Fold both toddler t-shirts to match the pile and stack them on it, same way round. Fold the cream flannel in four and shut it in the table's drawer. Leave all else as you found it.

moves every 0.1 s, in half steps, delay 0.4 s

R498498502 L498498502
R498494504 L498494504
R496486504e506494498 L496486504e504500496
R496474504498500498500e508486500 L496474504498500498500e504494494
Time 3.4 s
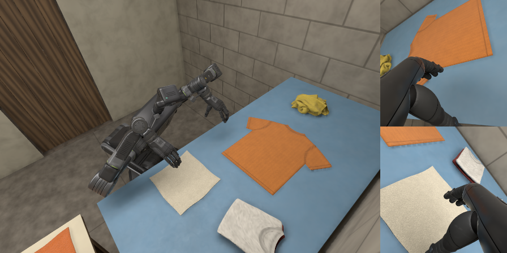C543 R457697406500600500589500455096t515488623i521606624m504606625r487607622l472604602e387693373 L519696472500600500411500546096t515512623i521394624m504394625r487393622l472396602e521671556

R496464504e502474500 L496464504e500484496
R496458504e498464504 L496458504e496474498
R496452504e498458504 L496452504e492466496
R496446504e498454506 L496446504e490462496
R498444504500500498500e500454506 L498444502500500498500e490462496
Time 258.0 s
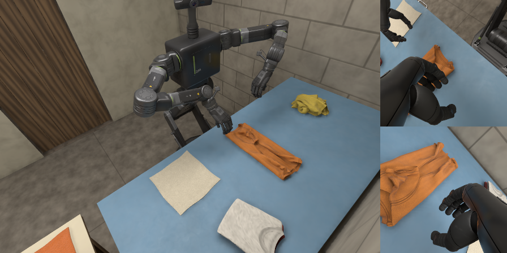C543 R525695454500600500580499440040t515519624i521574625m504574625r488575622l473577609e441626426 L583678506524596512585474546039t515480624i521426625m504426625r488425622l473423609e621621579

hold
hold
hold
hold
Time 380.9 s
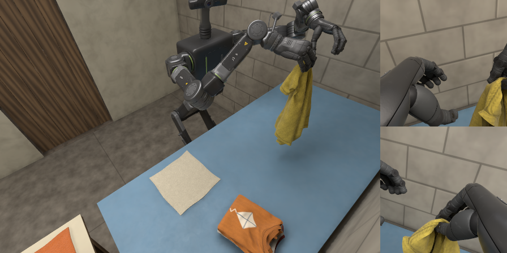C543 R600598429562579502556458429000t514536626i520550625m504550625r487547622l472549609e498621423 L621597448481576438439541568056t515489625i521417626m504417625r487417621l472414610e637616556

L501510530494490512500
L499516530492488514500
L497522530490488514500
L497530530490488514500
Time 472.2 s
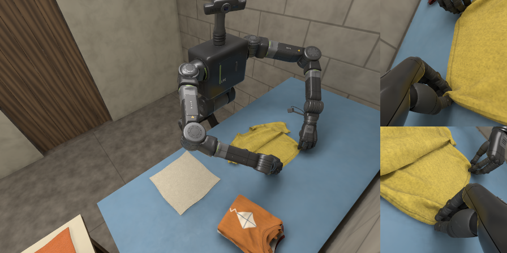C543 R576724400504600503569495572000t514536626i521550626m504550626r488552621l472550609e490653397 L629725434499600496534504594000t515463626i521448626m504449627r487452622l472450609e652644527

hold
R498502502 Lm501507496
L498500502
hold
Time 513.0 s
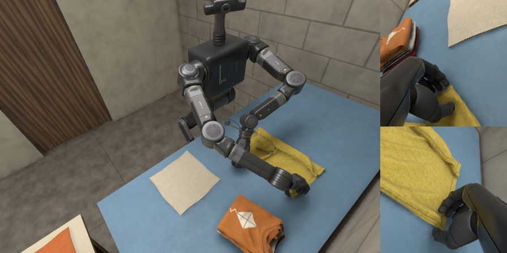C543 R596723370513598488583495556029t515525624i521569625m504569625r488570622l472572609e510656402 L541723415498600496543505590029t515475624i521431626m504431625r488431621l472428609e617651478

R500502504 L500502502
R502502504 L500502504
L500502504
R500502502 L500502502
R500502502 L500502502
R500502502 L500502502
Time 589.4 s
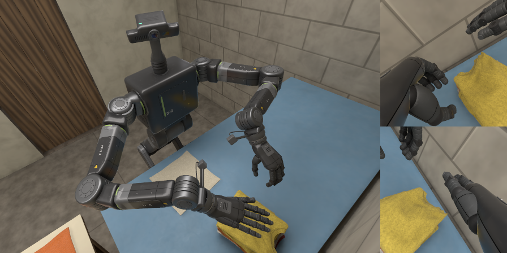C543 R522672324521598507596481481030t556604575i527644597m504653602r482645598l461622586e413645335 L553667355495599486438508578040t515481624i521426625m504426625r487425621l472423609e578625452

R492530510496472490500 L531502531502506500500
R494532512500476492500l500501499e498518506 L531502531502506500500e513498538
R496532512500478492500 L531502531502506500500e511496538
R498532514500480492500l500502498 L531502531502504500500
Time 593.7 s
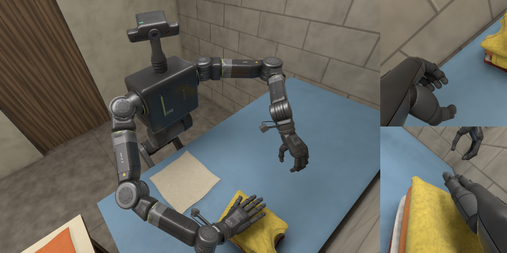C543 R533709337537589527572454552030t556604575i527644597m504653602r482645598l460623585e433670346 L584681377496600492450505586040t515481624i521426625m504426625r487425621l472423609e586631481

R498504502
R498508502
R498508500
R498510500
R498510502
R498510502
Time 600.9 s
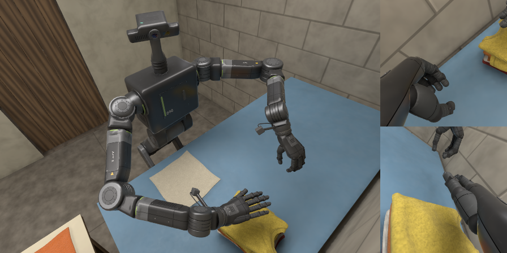C543 R532693336534593515587463532029t555604575i527643597m504653602r482645598l460623585e422662340 L580681376498600493448505585028t515475625i521431625m504431625r488430621l472428609e585631479

R494488502498514504500 L492498500500498498500
R494486500498516504500 L492498500
R494488500498516504500 L492498500
R494486500498516504500 L492498500502498498500
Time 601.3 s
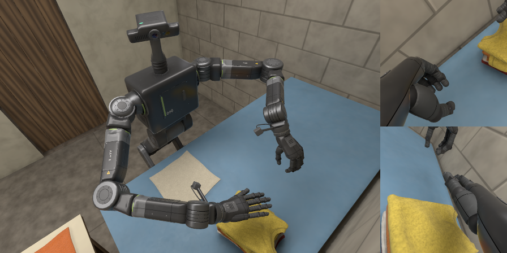C543 R531691336532594511590466525029t555604575i527643597m504653602r482645598l460623585e419658339 L579681376499600494447505585028t515475625i521431625m504431625r488430621l472428609e585631477

R496488500498514504500 L492498500
R496488500498514504500 L490498498
R494488500498514504500 L492500498
R494486500498518506500 L492500500500498500500
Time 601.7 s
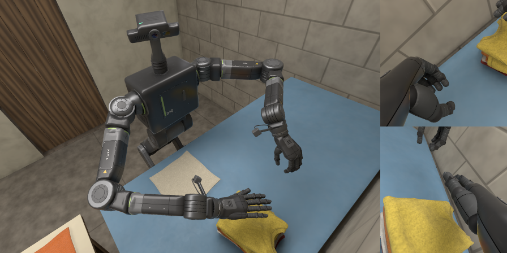C543 R530689336531595507594469516029t555604575i527643597m504653602r482645598l460623585e417655338 L578681376500600494446505584028t515475625i521431625m504431625r488430621l472428609e585631476

R494486500500522506500 L492498500
R496488502502528508500 L490498500500498498500
R494490500502532510500 L492498500
R496490500502536510500 L492498500502498498500
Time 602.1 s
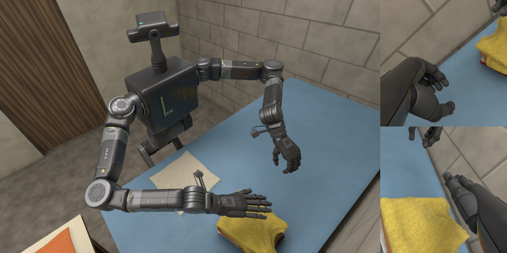C543 R529687335527596502596473504029t555604575i527643597m504653602r482645598l460623585e415653337 L576681375500600495445504583028t515475625i521431625m504431625r488430621l472428609e585631475

R496490500502536510500 L494498500
R496490500504534510500 L494498498
R494488498504532510500e518490497 L494498500
R494490498502532510500 L492500500500498498500
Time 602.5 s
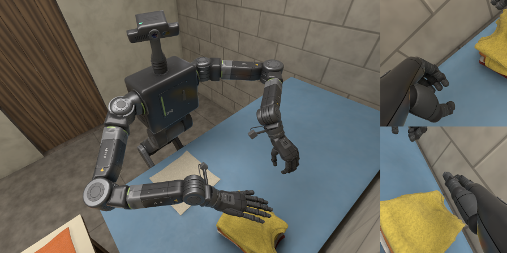C543 R528686334522598499596478485029t555604575i527643597m504653602r482645598l460623585e416651336 L575681375501600495444505583028t515475625i521431625m504431625r488430621l472428609e585631474

R494490500502530508500 L492498500
R494492500502528508500 L492500500
R494492498502526508500 L494498500
R496492500502524508500 L494498500
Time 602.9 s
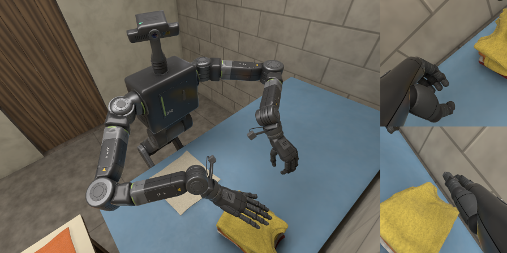C543 R527684334515599497592485463029t555604575i527643597m504653602r482645598l460623585e419650336 L574681375502600496444505582028t515475625i521431625m504431625r488430621l472428609e584631473

R496494500502522508500 L494498500500498500500
R496492500502522508500
R496494500500520506500 L496498500
R496494500500518504500 L496498500502500498500
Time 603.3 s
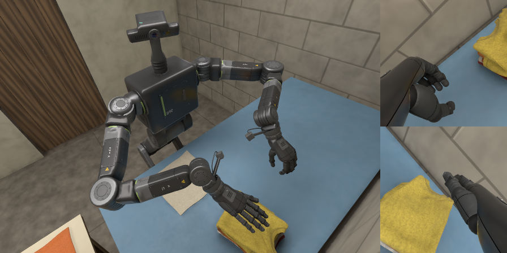C543 R526683333510599497584490446029t555604575i527643597m504653602r482645598l460623585e423650336 L573682374502600496443505582028t515475625i521431625m504431625r488430621l472428609e584631472

R496496500500514504500
hold
R498498502500502502500 L498498502
hold
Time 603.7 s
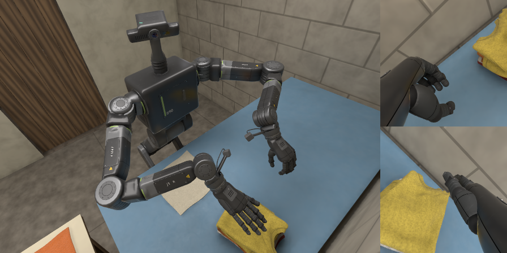C543 R525682333505600497576494435029t555604575i527643597m504653602r482645598l460623585e427649336 L572682374503600496443504582028t515475625i521431625m504431625r488430621l472428609e584631471

hold
R498496500
hold
Rt511492504i499496505m500498502r500499500
Rt523467520i497489512m500488511r501495505l501499502
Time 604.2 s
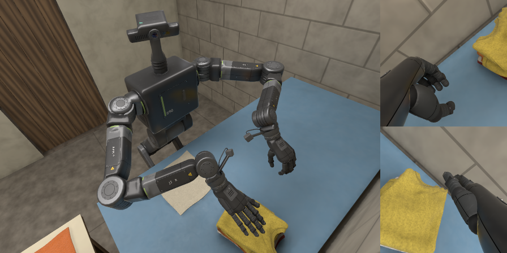C543 R525682333503600497573495432029t555604575i527643597m504653602r482645598l460623585e428649336 L572682374503600497443504582028t515475625i521431625m504431625r488430621l472428609e584631471

Rt514437538i496474521m500472519r502487512l504494507
Rt480415545i496472520m499468518r504473519l508488512
Rt441414530i497480512m499468512r504468518l509486513
Rt450444512i498486507m500480505l507491508
Rt467471499m500489502
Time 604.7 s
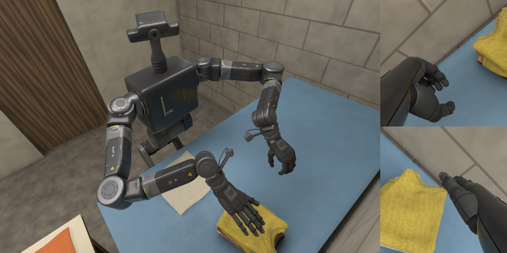C543 R525682333503600497573495432040t572586586i525636605m504646609r483642601l461623586e428649336 L572682374503600497443504582028t515475625i521431625m504431625r488430621l472428609e584631471

Rt488490497l502495503
Rt493496498r500499501
Rm500499500 B494497500
Rt499500500 B484492500
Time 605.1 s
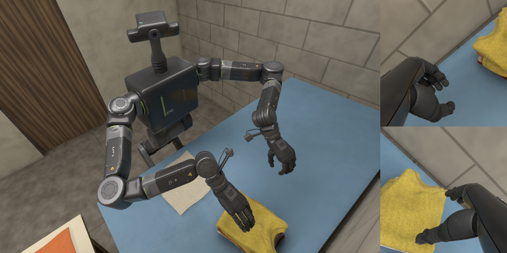C543 R525682333503600497573495432096t522492624i521607624m504608625r487608621l471607600e428649336 L572682374503600497443504582028t515475625i521431625m504431625r488430621l472428609e584631471

B472486500
B462480500
B453476500
B447473500
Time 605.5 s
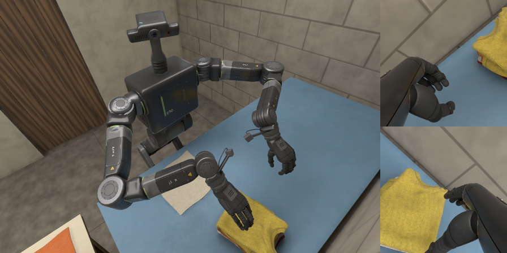C543 R524682333503600497573496432096t515487622i521606624m504607625r487607622l473601604e425649337 L572683374503600497443504582028t515475625i521431625m504431625r488430621l472428609e581631472

B444472500
B443471500
B444471500
B448473501
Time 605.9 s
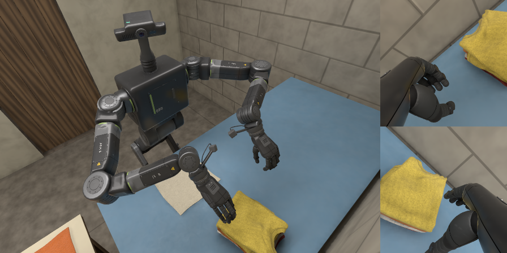C543 R505682341503600497573495432096t515488623i521606624m504606625r487607622l473601604e405649345 L552682382503600497443505582028t515475625i521431625m504431625r488430621l472428609e561631480

B454477501
B462481500
B472486500
B483491500
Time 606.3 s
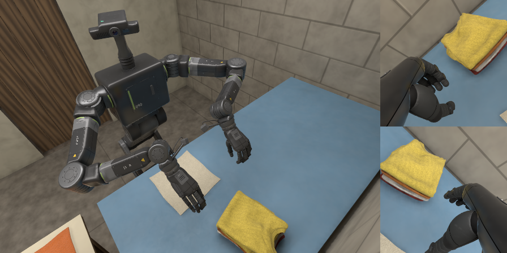C543 R480682351503600497573495432096t515488623i521606624m504606625r487607622l473601604e381649355 L527682392503600497443504582028t515475625i521431625m504431625r488430621l472428609e536631490

hold
L506502498
hold
hold
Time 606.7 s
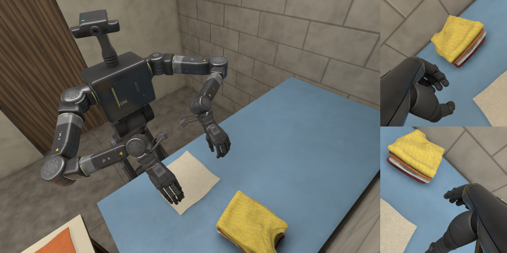C543 R464681358504600497573495432096t515488623i521606624m504606625r487607622l473601604e367649361 L511681399504600497443505582028t515475625i521431625m504431625r488430621l472428609e523631496

hold
hold
hold
hold
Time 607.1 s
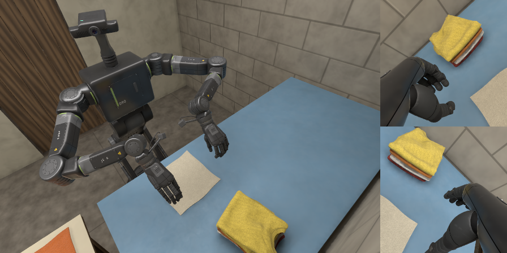C543 R465682357503600497574496432096t515488623i521606624m504606625r487607622l473601604e367649360 L512682398503600497442504582028t515475625i521431625m504431625r488430621l472428609e523631495

hold
hold
hold
R500506502t500507501i500492501m500496500r500496500l500496502 L498506500500498500500
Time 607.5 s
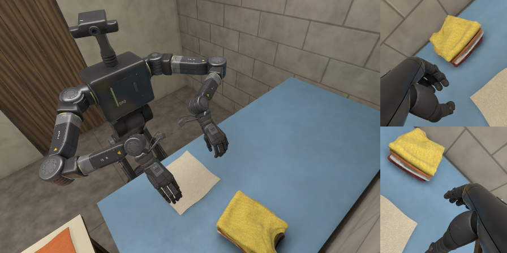C543 R464682357504600497573495432096t515488623i521606624m504606625r487607622l473601604e367649361 L511682399503600497443505582028t515475625i521431625m504431625r488430621l472428609e523631496

R504516500500502500500t500513501i500487501m500490500r500490500l500491504 L500516496
R508526498500504500500t500515501i500486501m500488500r500489500l500489505 L502526494500496500500
R510530496500506500500t500510501i500488500m500488500r500489500l499488503 L504530492500494500500
R510536498500506500500t500506501i500488500m500488500r500489500l499488501 L502536492500494500500
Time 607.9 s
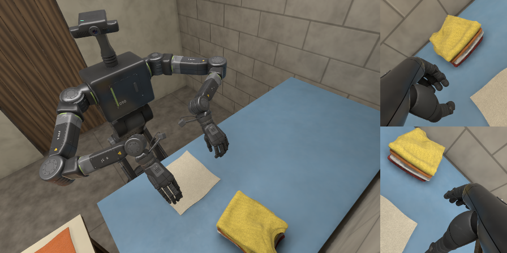C543 R464682357503600497573495432096t515488623i521605624m504606625r487607622l473601604e367649361 L511682399503600497443504582028t515475625i521431625m504431625r488430621l472428609e523631495

R512538500500506500500t500501499i500489500m500488500r500489500l500490500 L502538490498494500500
R510542498500506500500t499501498i500488500m500488500r500489500l500491499 L502542490498494500500
R510546498500506500500t499506499i500488500m500488500r500488500l500492499 L502544490500492500500
R510548498500506500500t500509500i500495500m500488500r500488500l500496500 L502548492500492500500
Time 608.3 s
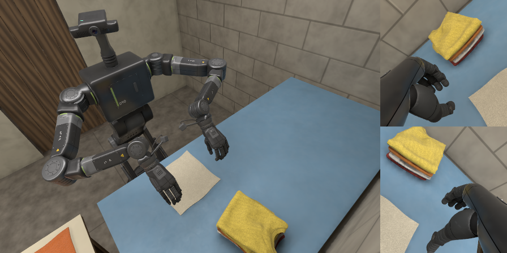C543 R466688357503600497571496430068t516505627i521586625m504590625r487591622l472583610e369652362 L512688397503600497440504580028t515475625i521431625m504431625r488430621l472428609e522635493

R510548498498506500500t500510500i500494500m500495500r500489500l500497500 L502548492500492500500e491522482
R508546498t500511500i500497500m500495500r500494500 L500550492e492520484
R508548500500504498500t500511500m500497500r500496500 L500546492498496500500
R506546500500502498500t500502499i500497499 L500546494
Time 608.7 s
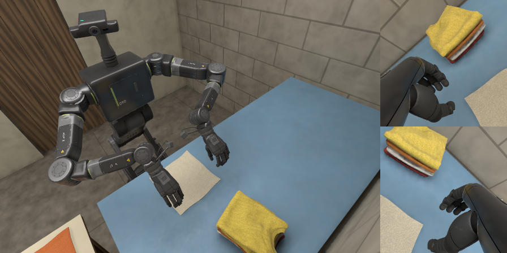C543 R468696356503600497569496427052t515508625i521573626m504577625r487578622l472573609e371657364 L512696395503600497436504577028t515475625i521431625m504431625r488430621l472428609e520640490

R504544500t501507498i500495499m500496499 L500542496
R504538500t500501500i501500500m500499500e506510506 L500540496
R502534500t500508499i500499500m500499499 L500534498
R502528500t500500501i500503501m500501501 L498528498
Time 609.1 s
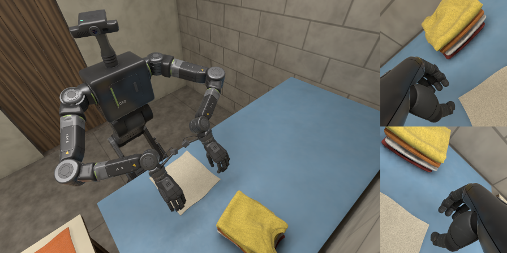C543 R470706355503600497566496425034t515521625i521569625m504570625r487570622l472571609e373661366 L512706393503600497434504575028t515475625i521431625m504431625r488430621l472428609e519644488

R500524502t500501500m500501500 L498522498
R500512502 L498512500
hold
L500498502
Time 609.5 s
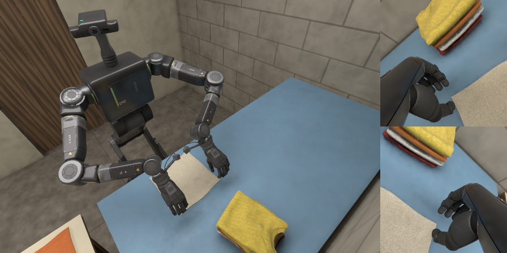C543 R471715355503600497566495425027t515526624i521567625m504568625r487569622l472571609e374663367 L513715392503600497433504575028t515475625i521431625m504431625r488430621l472428609e517648487

hold
hold
R498504502 L500502500
R498508500 L500508500
R500514500 L498514500
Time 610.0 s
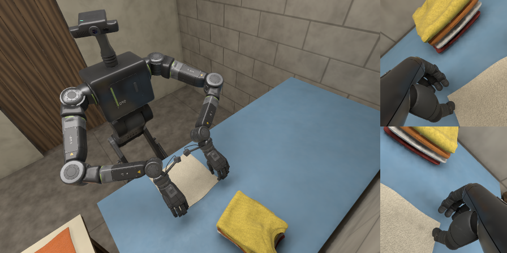C543 R471717355503600497566495425029t515525624i521569626m504569625r487569622l472571609e374664368 L513717392503600497433504575028t515475625i521431625m504431625r488430621l472428609e517650486

R500516500 L498516502
R498520502500500502500 L498518502
R498518502 L498518502e498502494
R498516502 L498516500e498502492
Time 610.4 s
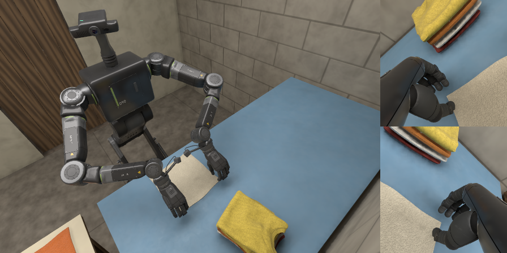C543 R471719355503600497566495425029t515525624i521569626m504569625r487569622l472571609e374665368 L513719392503600496433504575028t515475625i521431625m504431625r488430621l472428609e517651486

R498512502 L500512500500500498500e496504494
hold
hold
hold
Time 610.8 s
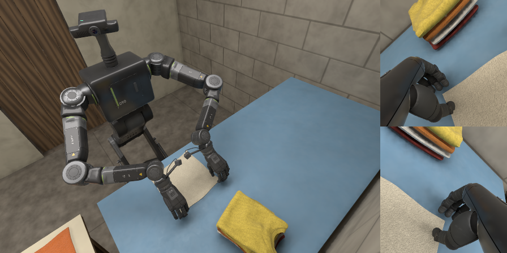C543 R471723355502600497566496425029t515525624i521569626m504569625r487569622l472571609e374667369 L513722392503600496433504575028t515475625i521431625m504431625r488430621l472428609e516652485

hold
R500500500 L500500502
R500502500 L500502502
R498504500 L500504502
R498504500
R498504500 L498502500
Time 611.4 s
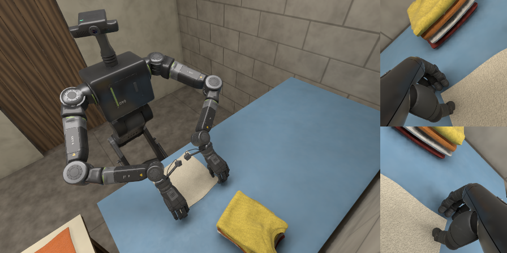C543 R471724355502600497566496425029t515525624i521569626m504569625r487569622l472571609e374667369 L513724392503600497433505574028t515475625i521431625m504431625r488430621l472428609e516652485

hold
Rt500500501
L500502502t500501499
L500504502
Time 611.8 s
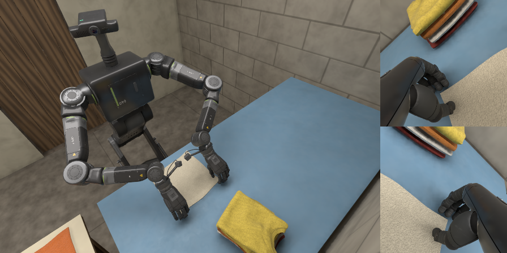C543 R471724355502600497566496425029t515525624i521569626m504569625r487569622l472571609e374667370 L513724392503600497433505574028t515475625i521431625m504431625r488430621l472428609e515653485

Lt500501500
Rt499500500
hold
hold
R496502502t500506500i500494500m500496501r500494500l500495500 L498502502t500497500i500504500m500505500r500505500l500505500
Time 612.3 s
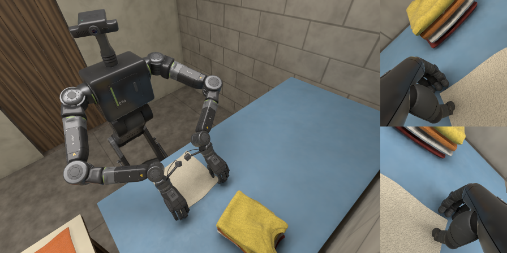C543 R471724355502600497566496425029t515525625i521569626m504569625r487569622l472571609e375667369 L513724392503600497433505574029t515475624i521431625m504431625r488430621l472428609e515653485

L498502504t500496500
R496504504t500506500i500493500m500495500r500494500l500495500 L496502504i500504500m500505500r500505500l500505500
R496504504t500506499i500493499m500494499r500494500l500495500 L498502504t500496500i500504500m500505500r500505500l500505500
R494502504t500506499i500493499m500494499r500494500l500495500 L498502504i500504500m500505500r500505500l500505500
R494502502t501506500i500494500m500495500r500494500l500495500 L498502506t500496500i500504500m500505500r500505500l501505500
R496502502i500496500m500495500r500494500l500495500 L496502506t500496500i500504500m500505500r500505500l501505500
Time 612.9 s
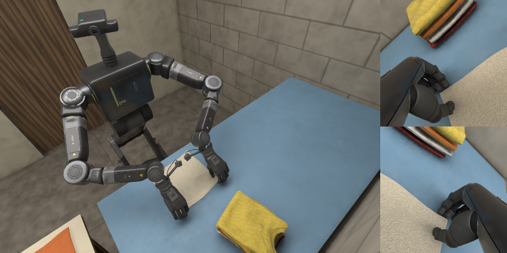C543 R471724355502600497566496425022t515528625i521564626m504566626r487564622l472567609e374667369 L513724392503600497433505575023t515473624i521435625m504435625r488435621l472433609e515653485

R496502502t500505500i500495500m500495500r500494500l500495500 L496504506t500496500i500504500m500505500r500505500l500505500
R494504504t500506500i500494500m500495500r500494499l501495500 Lt500496500i500505500m500505500r500505500l500504500
Rt500507500i500495500m500495500r500494499l501495500 L498504504t500496500i500505500m500505500r500505500l500504500
R496502504t500507500i500493499m500495500r500495500l500495500 L498504504t500495500i500505500m500505500r500505500l500505500
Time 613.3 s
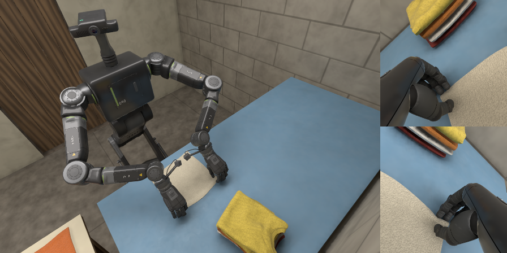C543 R471724356502600497566496425009t515533625i521556626m504559625r487557622l472561609e374668369 L512724393503600497433505575015t515470624i521439625m504441625r487440622l472439609e515653486

Rm500494499l500495500 Lt500495500i500505500m500505500r500505500l500505500
Rt500504499i500496499m500493499l500495500 Lt500495500i500505500m500506500r500505500l500505500
Rt500509497i499494498m500497498 Lt500494499i500506499r500504500l500504500
Rt501516495i498491497m501496497 L500504504t500496499i500503499m500502499
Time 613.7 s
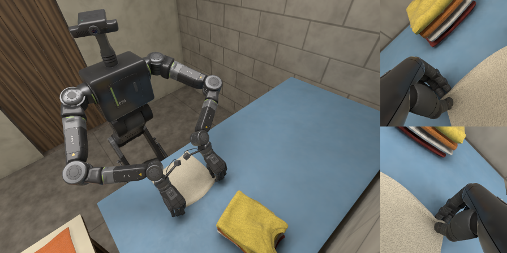C543 R470724356503600497566496425002t515537626i521553626m504554626r487549622l472554609e373668369 L512724393503600496433505574004t515466624i521445626m504448626r487447622l472445609e516653486

Rt501522492i498488495m501495496 L498504504t501489497i499506498m500504498
Rt502523492m501494497 Lt501483495i499508497m501505497
Ri499488495 Lt502480493i499511496m501506497
L500502502m501506497
